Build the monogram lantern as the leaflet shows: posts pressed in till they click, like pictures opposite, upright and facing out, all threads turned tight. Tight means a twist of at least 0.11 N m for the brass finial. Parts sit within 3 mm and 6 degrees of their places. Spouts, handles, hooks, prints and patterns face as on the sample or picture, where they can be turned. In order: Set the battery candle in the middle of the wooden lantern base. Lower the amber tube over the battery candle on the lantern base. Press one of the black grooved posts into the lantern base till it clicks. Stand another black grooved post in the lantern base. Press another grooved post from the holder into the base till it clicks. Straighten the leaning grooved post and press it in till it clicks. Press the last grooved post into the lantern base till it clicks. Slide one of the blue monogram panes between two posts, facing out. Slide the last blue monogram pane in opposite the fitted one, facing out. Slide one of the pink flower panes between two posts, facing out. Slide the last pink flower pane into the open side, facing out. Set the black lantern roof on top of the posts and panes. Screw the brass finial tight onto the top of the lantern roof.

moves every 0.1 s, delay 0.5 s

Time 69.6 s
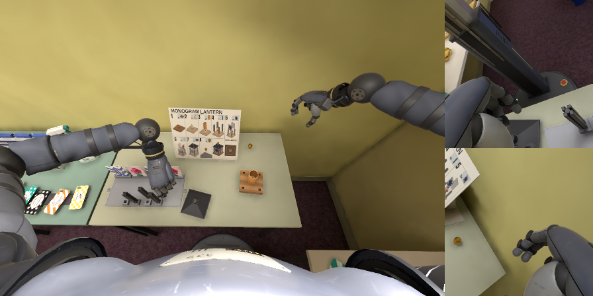C556 R576617361500600500453500589055t515512624i524582626m507582625r490540566l479539559e630554274 L445648306500600500479500598030t515484624i515423625m506456574r490460566l479461559e383576289

hold
hold
L500505499500500501500t500499500i500502500
L499511499t500495500i500505500
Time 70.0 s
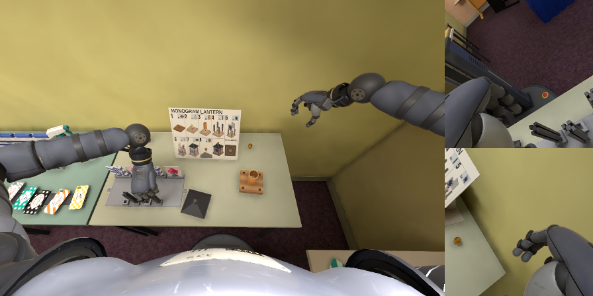C556 R576617361500600500453500589055t515512624i524582626m507582625r490540566l479539559e630554274 L433650303500600500500500600030t515484624i515423625m506456574r490460566l479461559e379574284

L500517500
L500520500t500496500i500505500
L500517500t500496500i500505500
L500513500t500496500i500505500
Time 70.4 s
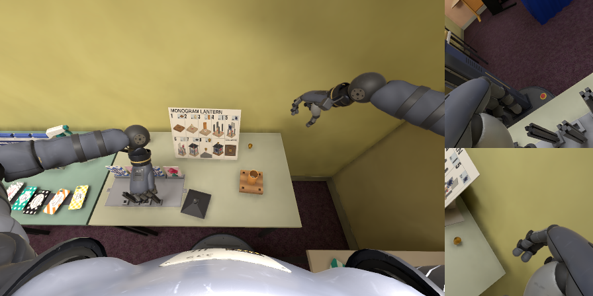C556 R576616361500600500453500589055t515512624i524582626m507582625r490540566l479539559e630554274 L432651303500600500501500600030t515484624i515423625m506456574r490460566l479461559e379574285

L500508500t500496500i500505500
Lt500496500i500505500
L500501500t500496500i500505500
Lt500496500i500505500
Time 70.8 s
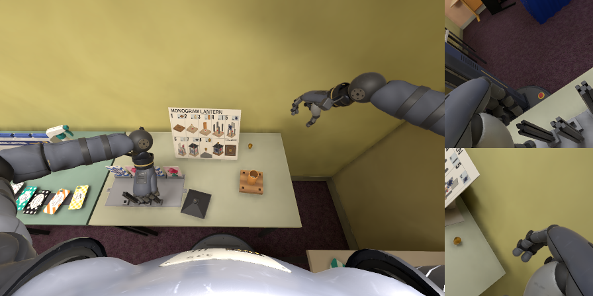C556 R576616361500600500453500589055t515512624i524582626m507582625r490540566l479539559e630554274 L432658302499600500501500600023t515479624i515427625m506456574r490460566l479461559e381577285

Lt499496500i500505500
Lt499495500i500506500
Li500506500
Lt500495500i500506500
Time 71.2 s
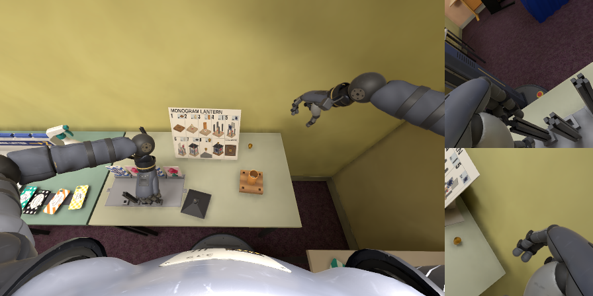C556 R576616361500600500453500589055t515512624i524582626m507582625r490540566l479539559e630554274 L432662302500600500501500600014t516474624i516434626m506456574r490460566l479461559e382578286

Lt501498499i501503499
Lt501492498i501508497m500500498r500499499l500499499
L500499500t501487496i502513495m500500497r500500497l500500497
L500492500t501485495i502514494m500500497
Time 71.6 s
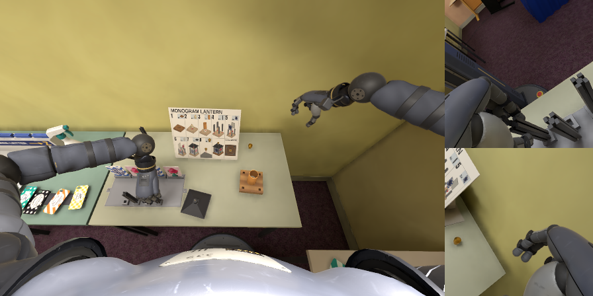C556 R576616361500600500453500589055t515512624i524582626m507582625r490540566l479539559e630554274 L432662302500600500501500600007t515470624i516440626m506456574r490460566l479461559e382578286

L501483500t502484495i503515494m500500497r500500497l501500497
L509472501500497500500m500500497r500500497
L519465502500493500500t502485496m500500497r500500497l501499498
L532472503499488500500i502514495m500500497r500500497l500500498
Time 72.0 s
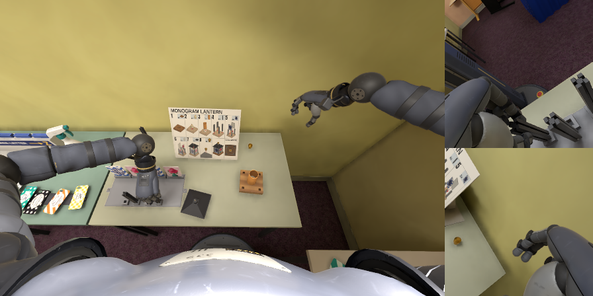C556 R576616361500600500453500589055t515512624i524582626m507582625r490540566l479539559e630554274 L432662302500600500501500600005t515469624i516443626m506456574r490460565l479461559e382578286

L544482505500483500500e514502517
L550488507500481500500t502485495m500500497r500499497l500500498e517504519
L550490507500481500500
L549491505500481499500i502515494m500500497l500499498
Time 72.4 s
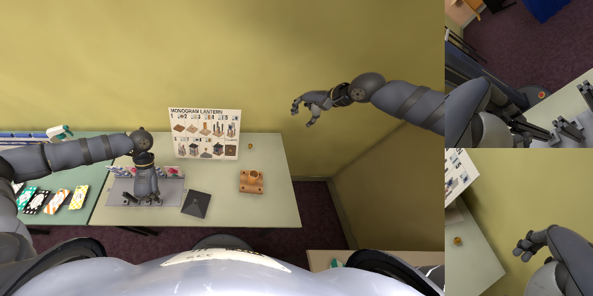C556 R576616361500600500453500589055t515512624i524582626m507582625r490540566l479539559e630554274 L434655303500600500499500600003t515467624i517443625m506456570r490460562l479461556e381576286

L549492505500481499500
L549493505500481500500m500499498r499499499l500499499
L549493506500481500500e522506516
L549493506500481499500e523505515
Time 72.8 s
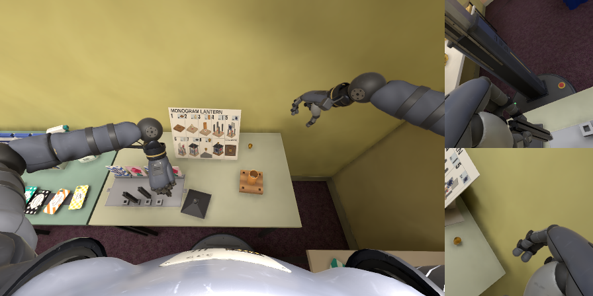C556 R576617361500600500453500589055t515512624i524582626m507582625r490540566l479539559e630554274 L454645305499600500473500596003t515467624i517443626m506456566r490460558l479460553e388577294

L548494506500481499500r500498499l500499500e524506514
L548494506501482499500
L549494506501481500500
L549494506500481500500
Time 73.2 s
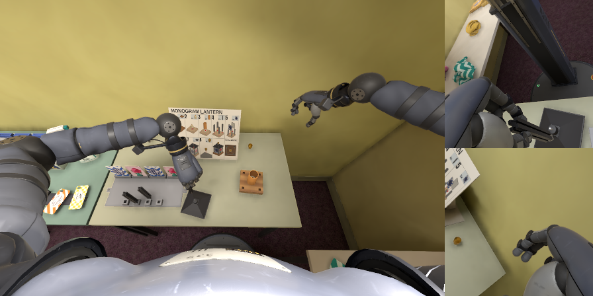C556 R576617361500600500453500589055t515512624i524582626m507582625r490540566l479539559e630554274 L476641307499600499446500584003t515467624i517443626m506455563r490459557l478459551e397581301

L549494506500481499500
L549494506501481499500t503486495
L548494506501481500500e533499512
L548495506501481500500
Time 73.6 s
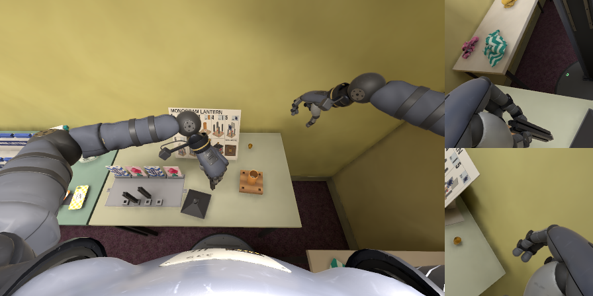C556 R576617361500600500453500589055t515512624i524582626m507582625r490540566l479539559e630554274 L495639310500600499427500569003t515467624i517443626m506455563r490457556l478458551e406583305

L548499506501481499500
L543512505501483499500
L534526504501487500500
L519538503501492500500
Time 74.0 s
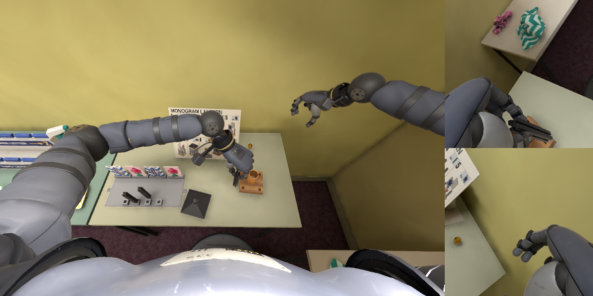C556 R576617361500600500453500589055t515512624i524582626m507582625r490540566l479539559e630554274 L517636312500600499411500545003t515467624i517443626m506455563r490457556l478458551e420585311

L505544501
L499537500
L498524500
L499511501
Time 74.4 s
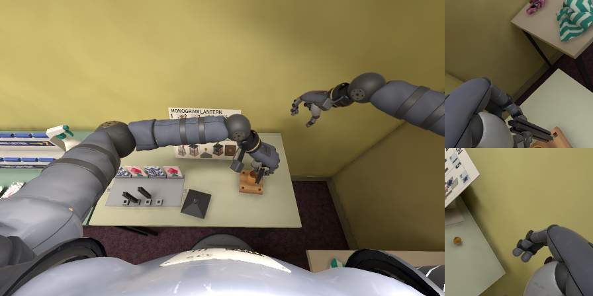C556 R576617361500600500453500589055t515512624i524582626m507582625r490540566l479539559e630554274 L538637314500600499402501519003t515467624i517443626m506455563r490457556l478458551e435587314

L500503500500500500500t504485496
hold
L499500500
hold
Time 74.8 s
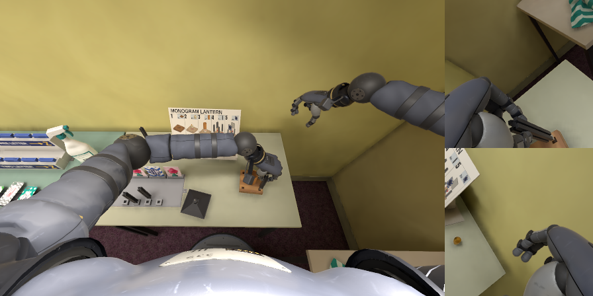C556 R576617361500600500453500589055t515512624i524582626m507582625r490540566l479539559e630554274 L543653315500600499401500512003t515467624i517443626m506455563r490457556l478458551e441595309

hold
L500501500502500500500
L500502501503500500500
L500505501
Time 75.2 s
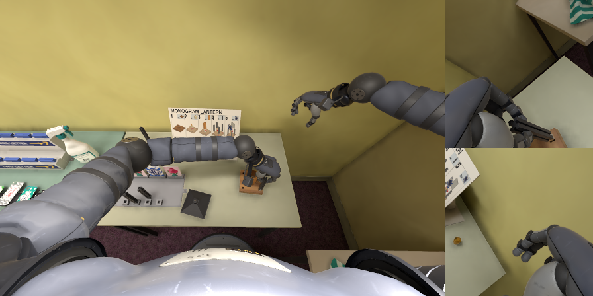C556 R576617361500600500453500589055t515512624i524582626m507582625r490540566l479539559e630554274 L543656315500600499401500512004t517467624i517443626m506455563r490457556l478458551e441596309

L500509500t501485495
L500511500
L500511500
L500510499e502501499
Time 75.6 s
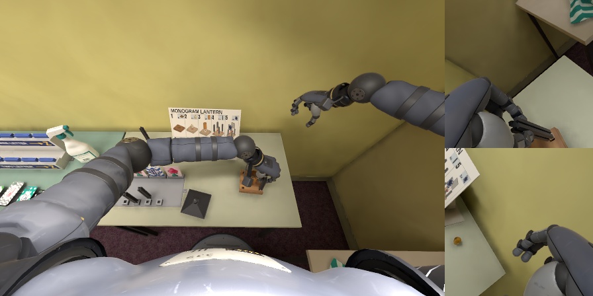C556 R576617361500600500453500589055t515512624i524582626m507582625r490540566l479539559e630554274 L543656315500600501401500512004t517467624i517443626m506455563r490457556l478458551e441596309

L500510500
L498512501
L498515500500500501500
L497517500t500486496
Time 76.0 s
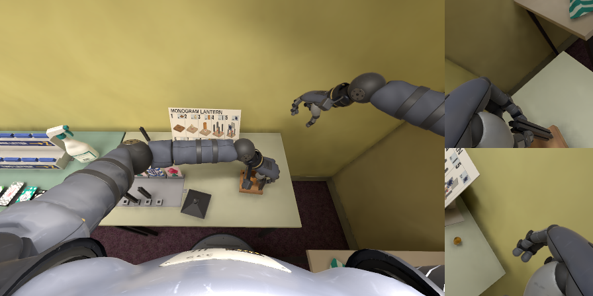C556 R576617361500600500453500589055t515512624i524582626m507582625r490540566l479539559e630554274 L543660316500600502401500512004t517467624i517443626m506455563r490457556l478458551e442598308

L496517500
hold
hold
hold
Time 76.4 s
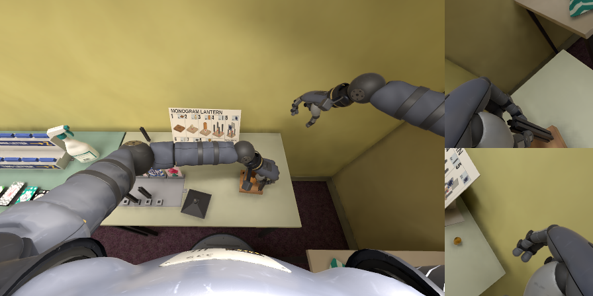C556 R576617362500600500453500589055t515512624i524582626m507582625r490540566l479539559e630554275 L544662316502600502401501512003t517466624i517443625m506455563r490457556l478458551e443599308

L497513501
L497514501
hold
hold
